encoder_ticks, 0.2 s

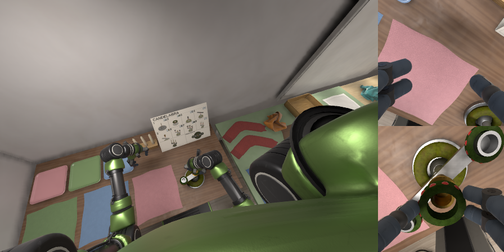R joints -11 -33 126 31 -69 124, 281 -131 208, -1 -2 -100, -48 -88 3, 45, tips 0 -31 145, 12 31 147, -12 31 147. L joints -1 -6 110 35 -85 119, 449 153 237, -1 0 -100, 43 -90 0, 61, tips 0 40 145, 12 -39 146, -12 -38 146. Torso joints 808. Base. Head -20 58. Camera 96 -24 1039, 50 -18 -85, -34 -94 0
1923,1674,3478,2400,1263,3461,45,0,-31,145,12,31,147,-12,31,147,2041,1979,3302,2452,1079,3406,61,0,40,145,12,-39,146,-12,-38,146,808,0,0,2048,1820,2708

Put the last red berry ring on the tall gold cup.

1924,1671,3477,2401,1265,3457,30,0,-20,143,12,21,145,-12,22,145,2072,2059,3226,2418,1129,3475,61,0,40,145,12,-39,146,-12,-38,146,808,0,0,2048,1818,2709
